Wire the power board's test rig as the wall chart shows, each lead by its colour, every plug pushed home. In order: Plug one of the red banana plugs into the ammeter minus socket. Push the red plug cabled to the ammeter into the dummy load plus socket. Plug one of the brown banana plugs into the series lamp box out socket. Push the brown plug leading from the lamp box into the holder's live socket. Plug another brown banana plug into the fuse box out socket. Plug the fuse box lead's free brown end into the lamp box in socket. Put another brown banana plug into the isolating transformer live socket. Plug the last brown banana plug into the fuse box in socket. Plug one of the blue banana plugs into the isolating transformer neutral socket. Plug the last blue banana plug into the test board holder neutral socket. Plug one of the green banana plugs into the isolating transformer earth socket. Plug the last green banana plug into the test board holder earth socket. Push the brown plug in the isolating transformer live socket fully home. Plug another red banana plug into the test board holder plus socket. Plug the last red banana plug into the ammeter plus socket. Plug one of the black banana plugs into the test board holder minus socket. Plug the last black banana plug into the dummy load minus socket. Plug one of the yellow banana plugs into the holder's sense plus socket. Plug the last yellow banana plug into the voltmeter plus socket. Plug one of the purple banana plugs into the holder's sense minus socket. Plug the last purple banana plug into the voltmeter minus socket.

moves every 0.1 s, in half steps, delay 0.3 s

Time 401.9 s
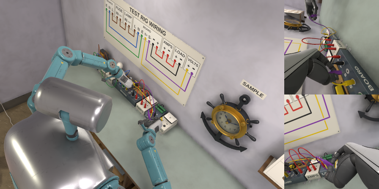C547 R542745436469550581593500536001t518535606i519556608m506545565e555735320 L515757504535583543423500564001t514466624i518445626m507455562e426682471

Le492512500
Le487524501
Le482528498
Le486528499
Le484530496
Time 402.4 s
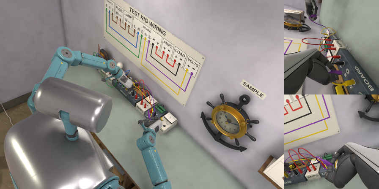C547 R542745436469550581593500536001t518535606i519556608m506545565e555735320 L515757504535583543423500564001t514466624i518445626m507455562e425683471

Le486532497
Le487532495
Le489534495
Le491534494
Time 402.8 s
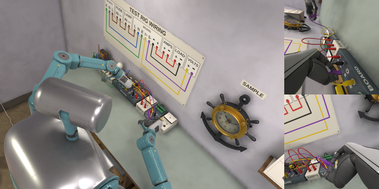C547 R542745436469550581593500536001t518535606i519556608m506545565e555735320 L515757504535583543423500564001t514466624i518445626m507455562e422689471

Le492536492
Le492538490
Le496538491
Le498538489
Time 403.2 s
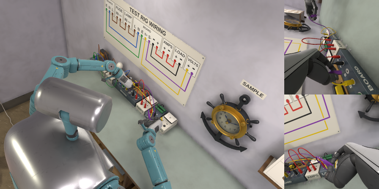C547 R542745436469550581593500536001t518535606i519556608m506545565e555735320 L515757504535583543423500564001t514466624i518445626m507455562e420697470

Le501540488
Le503542486
Le506542485
Le509544482
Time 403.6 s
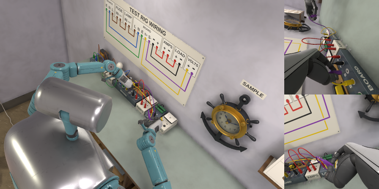C547 R542745436469550581593500536001t518535606i519556608m506545565e555735320 L515757504535583543423500564001t514466624i518445626m507455562e419705468

Le508538483
hold
hold
hold
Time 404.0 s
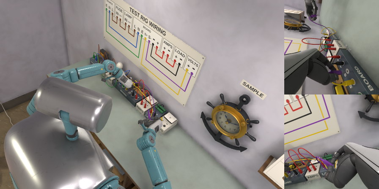C547 R542745436469550581593500536001t518535606i519556608m506545565e555735320 L515757504535583543423500564001t514466624i518445626m507455562e420714465

hold
L500502502494500499500
L499504504488500499500
L499506504486500499500
L500508502488500499500
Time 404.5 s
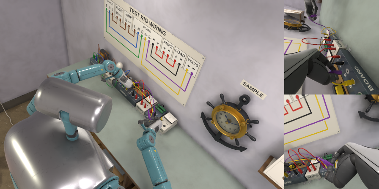C547 R542745436469550581593500536001t518535606i519556608m506545565e555735320 L515757504535583543423500564001t514466624i518445626m507455562e421716464

L500510500492500500500
L500510500
L500510500
L500510500
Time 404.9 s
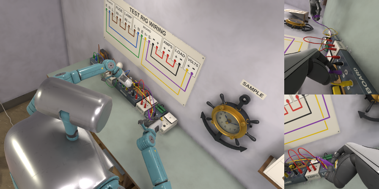C547 R542745436469550581593500536001t518535606i519556608m506545565e555735320 L515759505536586535423506563001t514466624i518445626m507455562e424716464

hold
hold
hold
L501502502500500502500t503479493i502521491m500500501
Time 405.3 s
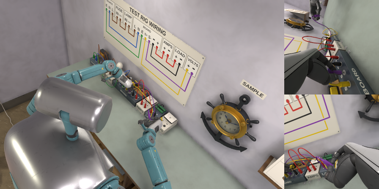C547 R542745436469550581593500536001t518535606i519556608m506545565e555735320 L515760505536587534423507563001t514466624i518445626m507455562e424717463

Lt504475490i503525488
L502502500500500502500i503525488
hold
L500506502m500500499
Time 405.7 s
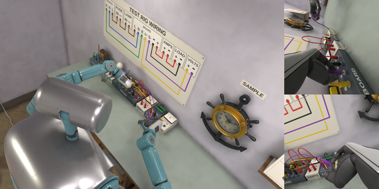C547 R542745436469550581593500536001t518535606i519556608m506545565e555735320 L515761505536587534423507563000t514466624i518445626m507455563e425717463

L498510501
L498516500
L496520501
L496522501
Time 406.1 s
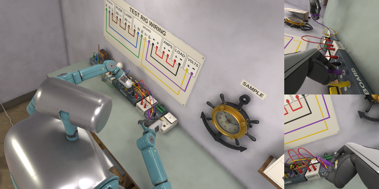C547 R542745436469550581593500536001t518535606i519556608m506545565e555735320 L515761505535587534423506563000t513465624i516445626m507455563e425717463

L494522501
L493524502
L493526502
L493524504
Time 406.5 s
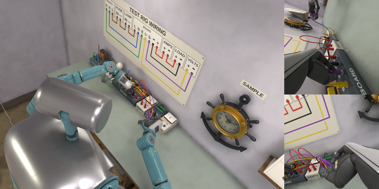C547 R542745436469550581593500536001t518535606i519556608m506545565e555735320 L515763505536587534423507563000t512464624i516445626m507455562e425718463

hold
L495518505
L497518505
L497518503
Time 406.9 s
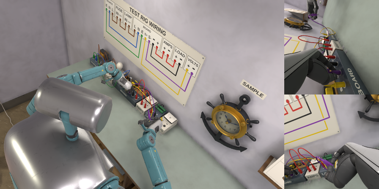C547 R542745436469550581593500536001t518535606i519556608m506545565e555735320 L514764504536587534423507563000t512464623i516444626m507455562e425718463

L498518501
hold
L496518499
L496520499
L494520499
L492520500
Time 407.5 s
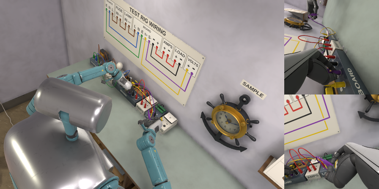C547 R542745436469550581593500536001t518535606i519556608m506545565e555735320 L514764504536587534423507563000t512464623i516444626m507455562e425718463

L491520502
L491520504
L493520504t508478492
hold
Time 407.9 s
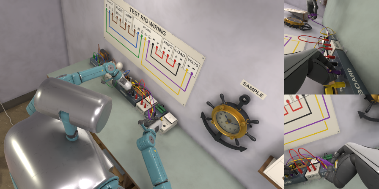C547 R542745436469550581593500536001t518535606i519556608m506545565e555735320 L514764504536587534423507563000t511464623i516444626m507455562e425719463

L495522503
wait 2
L498514501
L498506501
L500500502
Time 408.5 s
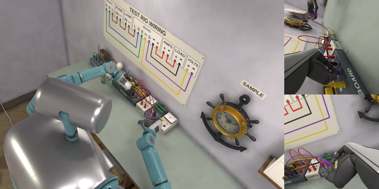C547 R542745436469550581593500536001t518535606i519556608m506545565e555735320 L514764504536587534423507563000t511463623i516444626m507455562e425719463

L501494502
hold
Lt505476490i505527487
L500496502
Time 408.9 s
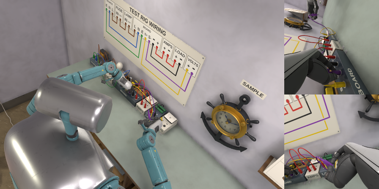C547 R542745436469550581593500536001t518535606i519556608m506545565e555735320 L514764504535587534423507563000t512464624i516444626m507455562e425718463

hold
Lt505476491i505526488
Lt504484494i503518492m500500502
L500498500500500500500t503497498i501502497m500501507
Lt502507500i498491499m500501510
R500500498 Lt501509500i498489499m500499508
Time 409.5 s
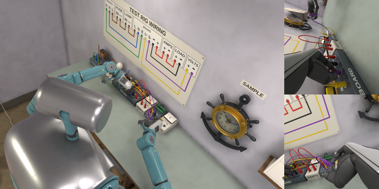C547 R542745436469550581593500536001t518535606i519556608m506545565e555735320 L515764505535588533423506563000t513464624i516445626m507455562e425718463

R513498491504498501500 Lt501509501i497489500m500500504
R530496480507496504500 Lt500504501m499500505
R552492465511494505500 L499496496t500504501i498492501m499500504
R567490455515494508500e528476429 L496486491t500505501i498491501m499500504
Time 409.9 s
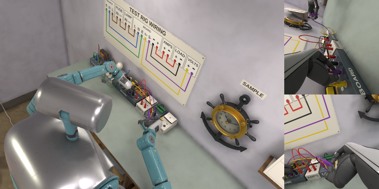C547 R542745436469550581593500536001t518535606i519556608m506545565e555735320 L514763505535588534423506563007t515469624i516439625m507456571e425718463

R574486448517492508500 L491470485
R574486448517492506500 L489458479i499494501m500500499
R564488458515494506500 L496456466497504497500t500499500i500498501
R547492468511494505500 L510458449493506494500i501503500
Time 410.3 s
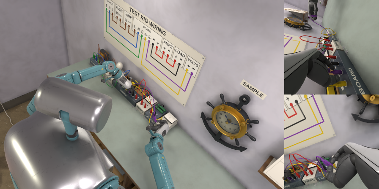C547 R552743430464542583592501539001t518535606i519556608m506545565e559732309 L514762504535588534423506563012t516472624i515434625m506456576e424717463

R527496482 L529462433490510491500m500500498
L542466422488512489500i500504500m500500499
L548468415487512486500
L548468413485512486500
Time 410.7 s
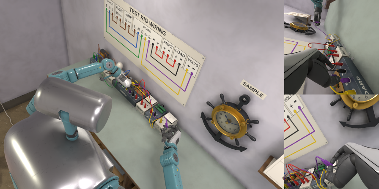C547 R565740421458532585590500544001t518535606i519556608m506545565e562727297 L514753497537587531424509565016t515474625i515430626m506456575e418715464

R500500500 L551466411485514486500
L550468413487514486500
L550468413487514486500
R500500500502500500500 L550468413487514486500e538522487
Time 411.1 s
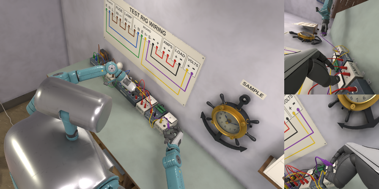C547 R566740420458531585590500544001t518535606i519556608m506545565e563726296 L523745479547586519432522569013t515473624i515433626m506456574e420717463

L552466414487514486500
L550468413487512486500
L550468413487512486500
L550468415487514486500
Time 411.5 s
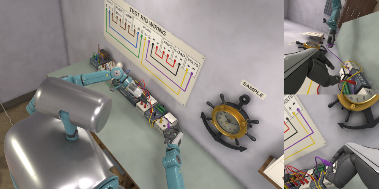C547 R566740420458531585590500544001t518535606i519556608m506545565e563727296 L534738460557582506442535573013t515473624i515434626m506456574e427720461

L550468415487514486500
L551472418487512486500
L551486428490510489500
L552502441494508492500
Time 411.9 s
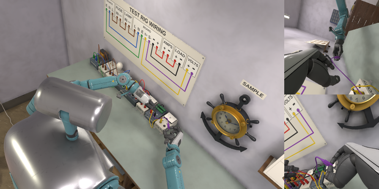C547 R566740420458531585590500544001t518535606i519556608m506545565e563727296 L545731441564576493453547574013t515473624i515434626m506456574e437724458

L547516458
L541526475
L532526487
L523522491
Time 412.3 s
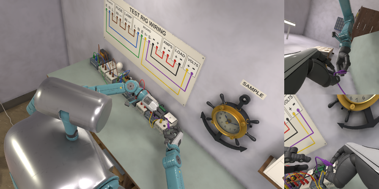C547 R566740420458531585590500544001t518535606i519556608m506545565e563727296 L556728425569570482462556574013t515473624i515434626m506456574e448727452

L514516495
L509512498
L504506499
hold
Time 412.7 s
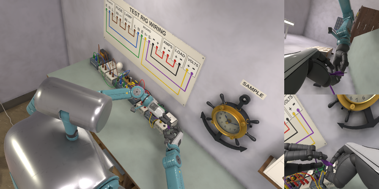C547 R566740420458531585590500544001t518535606i519556608m506545565e563727296 L563733421569570481463556574013t515473624i515434626m506456574e455728448

hold
L500500500502500500500t499497500i500504500
L502502499506500501500t500495500i501506500
Lt500495500i501507500
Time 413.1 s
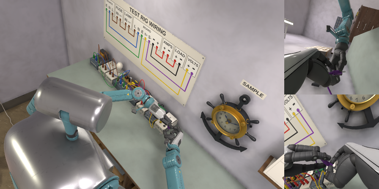C547 R566740420458530585590500544001t518535606i519556608m506545565e563727296 L565734420569570481463556574013t515473624i515434626m506456574e456728447

Lt500495500i500507500
Lt500495500i500506500
Lt500495500i501507500
Lt500499499
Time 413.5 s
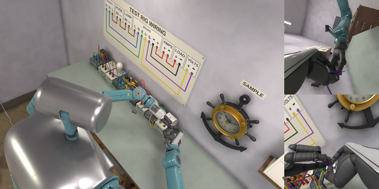C547 R566740420458530585590500544001t518535606i519556608m506545565e563727296 L565734420569571483462554575005t515468625i516440626m506456574e456727447

Lt500495498i501507497m500500499
L500500500t501489496i502511495m500500497
Lt501485495i502513494
Lm500500497
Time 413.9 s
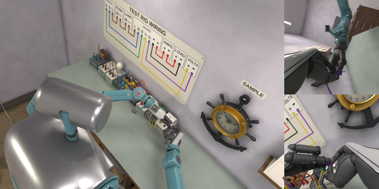C547 R566740420458530585590500544001t518535606i518556608m506545565e563727296 L565734420569571483463554575002t515467625i516444627m506456574e456727447

Li502513495m500500497
Rt500502499i501497499 Lt501487496m500500497
Rt500501500i500499500 Lm500500497
Rt500499500i500501500
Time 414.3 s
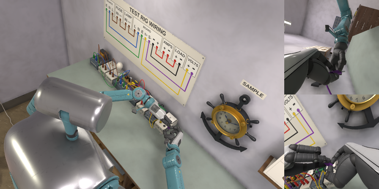C547 R566740420458530585590500544001t518535606i519556608m506545565e563727296 L565734420569571483462554575000t515466624i516445626m506456571e456727447

Rt500498500i500502500 Lm500500497
Rt500498500i500503500
Rt500497500i499503500 Lm500500497
Rt500495500i499507500m500500502
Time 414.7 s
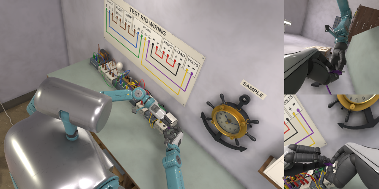C547 R566740420458531585590500544002t518534606i519557608m506545565e563727296 L565734420569571483462554575000t515466624i516445626m506456568e456727447

Rt500494501i499508500m500499505 Lm500500497
Rt500497500m500500506
Rt500499500m500500506
Rm500500505
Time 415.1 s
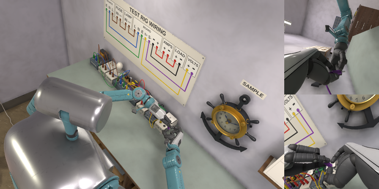C547 R566740420458531585590500544009t517529606i518563608m506544566e563727296 L565734420569571483463554575000t515466624i516445626m506456565e456727447

hold
hold
hold
hold
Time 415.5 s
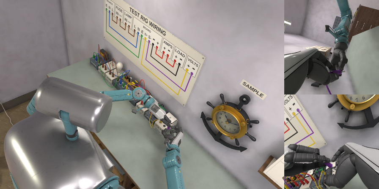C547 R566740420458530585590500544013t517527606i517567608m506544574e563727296 L565734420569571483462554575000t515466624i516445626m506456563e456727447

R500500498
R503498495
R508496485 L500502502502498500500
R514494477498502500500 L497506503505496503500
R524502463494506499500 L496512509513494507500
R533512450489508495500 L494518515518492511500
R542528445483514494500e507474456 L493526519523488514500t502487496m500499500
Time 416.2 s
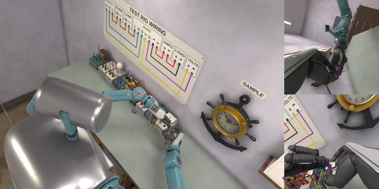C547 R567740418458530585590500544013t517527606i517567608m506544574e563726294 L565734420569571484462554575000t515466624i516445626m506456563e456727447

R547540444479518493500 L490532522527486517500
R542538453481518493500 L490534524529484517500
R532532463483514494500 L489534526530484520500
R520520478491508496500 L491534527530484520500
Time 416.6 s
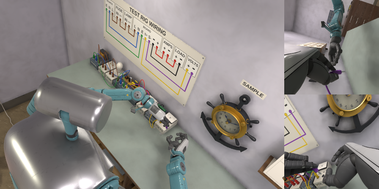C547 R574743409465538585592500538013t517527606i517567608m506544574e564722286 L564739424564577497454541579001t515466624i516445626m506455563e454725450

R509510490497504497500 L494534525529486517500
R503504497498502500500 L500532525523488514500
R500500500 L508530527518490511500
L518528529511494507500
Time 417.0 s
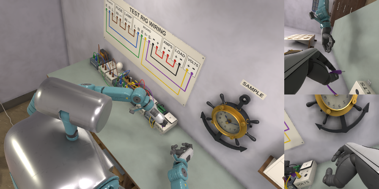C547 R581750400475549583596500529013t517527606i517567608m506544574e563720281 L561746430552583522441516579001t515466624i516445626m506455563e455721453

L525524531505498503500
L530518528
L529516526
L522512518
